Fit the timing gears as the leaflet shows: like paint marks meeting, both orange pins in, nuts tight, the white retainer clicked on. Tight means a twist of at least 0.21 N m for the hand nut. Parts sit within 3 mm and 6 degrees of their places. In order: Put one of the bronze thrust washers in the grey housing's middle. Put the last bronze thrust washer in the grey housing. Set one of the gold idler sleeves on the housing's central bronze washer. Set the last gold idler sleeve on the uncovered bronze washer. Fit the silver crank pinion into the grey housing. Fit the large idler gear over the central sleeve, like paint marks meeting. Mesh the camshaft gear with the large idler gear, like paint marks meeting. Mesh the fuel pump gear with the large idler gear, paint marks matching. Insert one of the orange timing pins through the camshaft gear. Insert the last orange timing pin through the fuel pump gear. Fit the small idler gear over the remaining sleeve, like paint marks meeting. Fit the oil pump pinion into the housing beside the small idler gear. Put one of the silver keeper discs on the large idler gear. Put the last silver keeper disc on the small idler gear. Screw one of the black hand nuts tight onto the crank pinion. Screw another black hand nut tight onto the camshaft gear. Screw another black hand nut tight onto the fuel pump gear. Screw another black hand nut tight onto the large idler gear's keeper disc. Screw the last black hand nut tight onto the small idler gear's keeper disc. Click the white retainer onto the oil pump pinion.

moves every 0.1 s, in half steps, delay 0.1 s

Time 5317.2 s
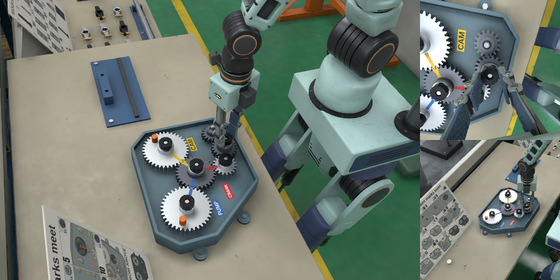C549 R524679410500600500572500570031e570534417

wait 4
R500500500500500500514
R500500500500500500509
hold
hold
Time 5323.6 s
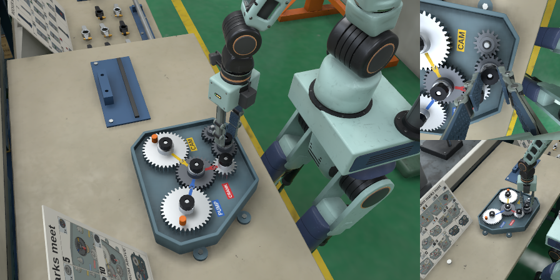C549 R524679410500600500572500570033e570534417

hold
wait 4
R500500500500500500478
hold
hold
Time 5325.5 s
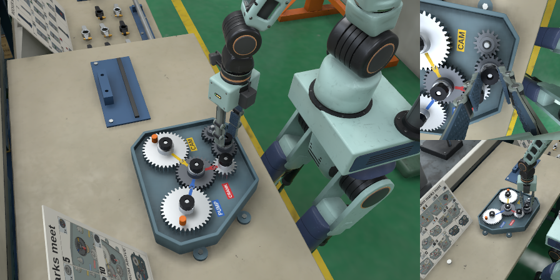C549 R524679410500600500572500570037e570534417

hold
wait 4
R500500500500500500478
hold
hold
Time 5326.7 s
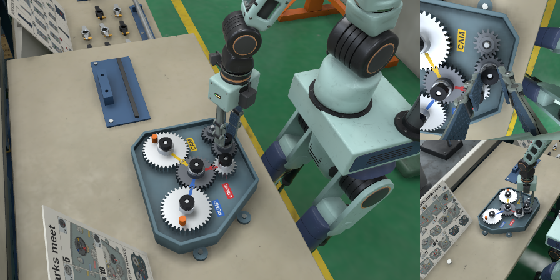C549 R524679410500600500572500570031e570534417

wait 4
R500500500500500500515
R500500500500500500509
hold
hold
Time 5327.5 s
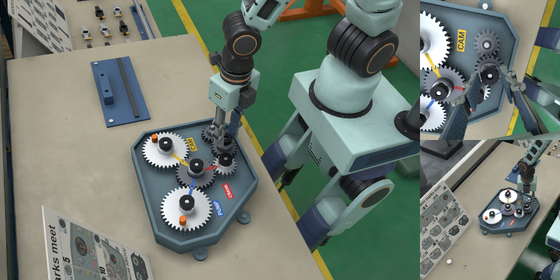C549 R524679410500600500572500570041e570534417

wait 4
R500500500500500500478
hold
hold
hold
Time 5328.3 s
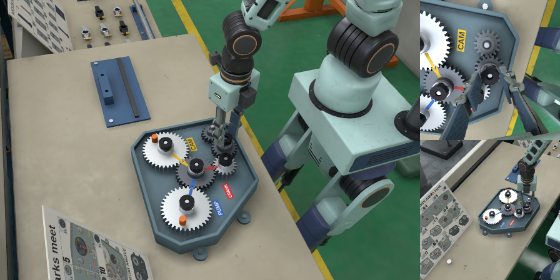C549 R524679410500600500572500570033e570534417

hold
hold
hold
hold
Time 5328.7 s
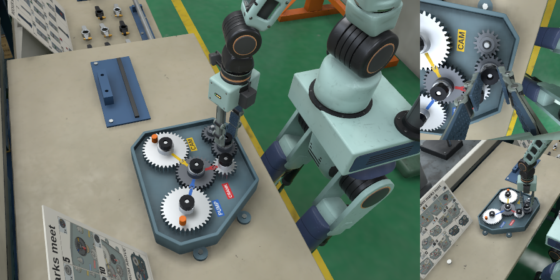C549 R524679410500600500572500570031e570534417

hold
hold
hold
R500500500500500500515
R500500500500500500509
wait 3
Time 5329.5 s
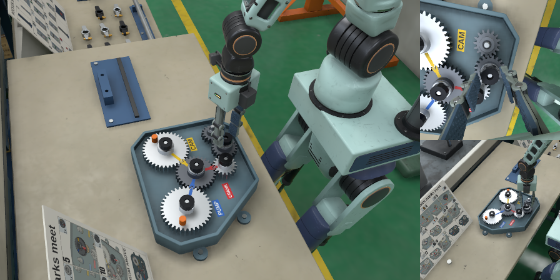C549 R524679410500600500572500570040e570534417

hold
hold
hold
R500500500500500500478
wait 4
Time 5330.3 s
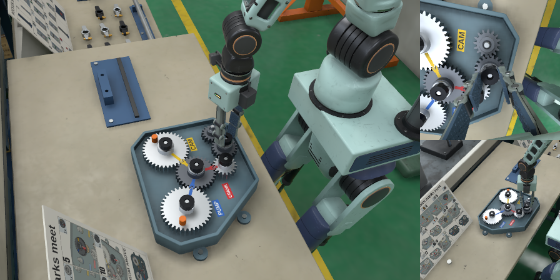C549 R524679410500600500572500570032e570534417

hold
hold
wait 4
R500500500500500500515
R500500500500500500509
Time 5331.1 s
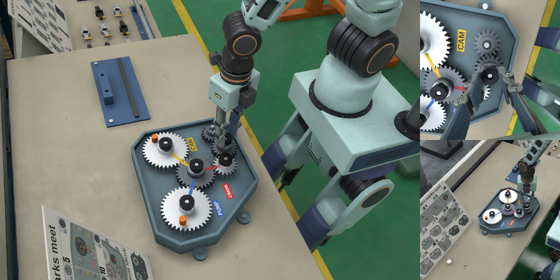C549 R524679410500600500572500570031e570534417

hold
hold
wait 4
R500500500500500500478
hold
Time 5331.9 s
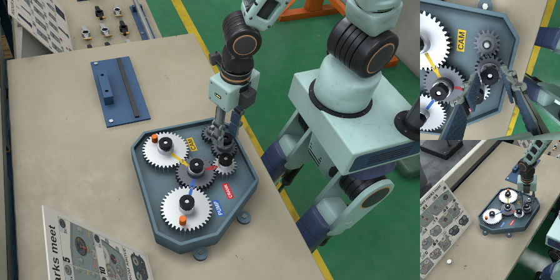C549 R524679410500600500572500570041e570534417

hold
hold
hold
hold
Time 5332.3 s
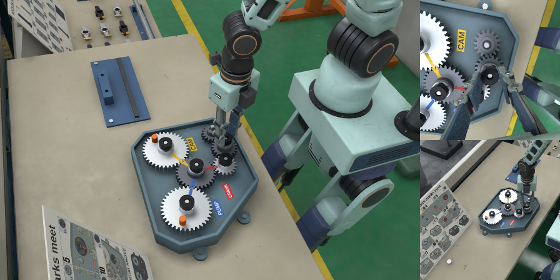C549 R524679410500600500572500570032e570534417

hold
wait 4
R500500500500500500515
R500500500500500500509
hold
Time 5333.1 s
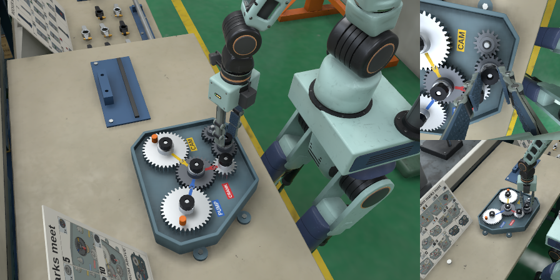C549 R524679410500600500572500570036e570534417

hold
hold
hold
hold
